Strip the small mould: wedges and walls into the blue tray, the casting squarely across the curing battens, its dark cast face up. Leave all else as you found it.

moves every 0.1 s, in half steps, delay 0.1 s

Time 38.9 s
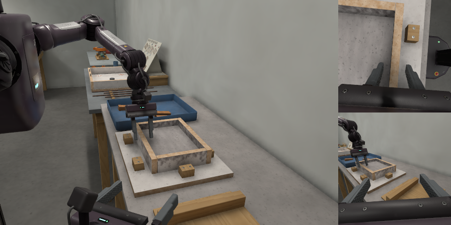C522 R491578343543507590590489458110e428502284 L478609454512593466406500467048e418514523

L496518499
L496506499
hold
L499498502500500500460
L499498502500500500460
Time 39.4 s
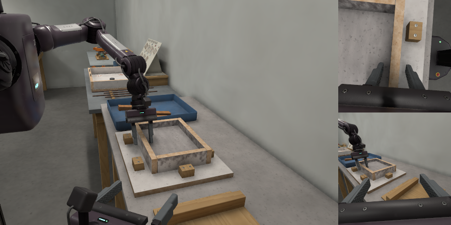C522 R490578343543507590590489458110e428502284 L478613453512593466406500467048e419517522

L497498500500500500460
hold
hold
hold
L499498502498500499460
L499500502498500499472
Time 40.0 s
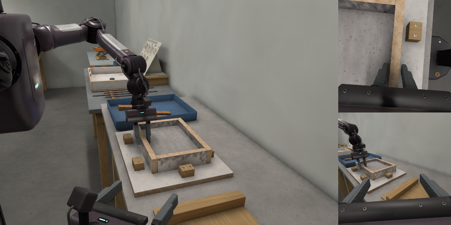C522 R491578343543507590590489458110e428502284 L478613453512593466406500467021e419517522

L498500503500500500500
hold
L498498503
L498492503
L498480503
L499458502
L496440502
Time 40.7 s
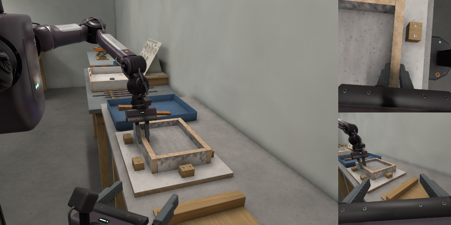C522 R491578343543507590590489458110e428502284 L478612453512593466406500467019e418516522

L498422506500498500500e481458506
L496412517500494500500
L493436547500482500500
L490470576498468499500
L485494593498464499500
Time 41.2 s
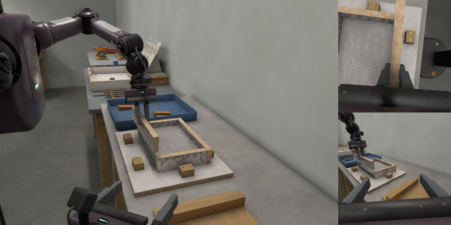C522 R491578343543507590590489458110e428502284 L478593458514594468408500461019e411508525

L484500594500464500500
L487502591500464500500
L488500590500464500500
L487500591502464501500
L485500590502464501500e449508510
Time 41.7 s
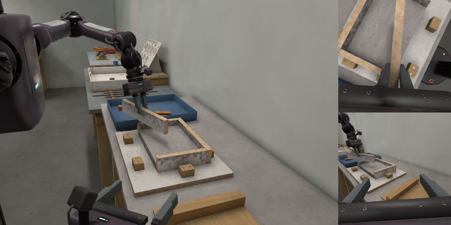C522 R491578343543507590590489458110e428502284 L475593483524593473427500432019e392512533

L485502590501466498500e451510507
L485502593501466498500e455510505
L485502593500464500500
L485500593500464500500
L485502590500464500500
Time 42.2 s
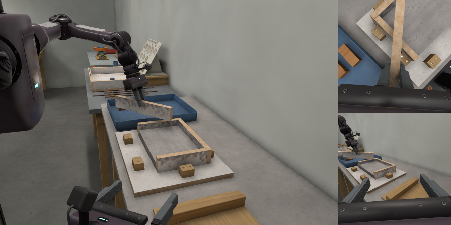C522 R490577343543507590590489458110e428502284 L472594509532593483454500411019e378515535

L485502590500464500500
L484504592500464500500
L484504592500464500500
L484504592502464501500
L485504590503464500500
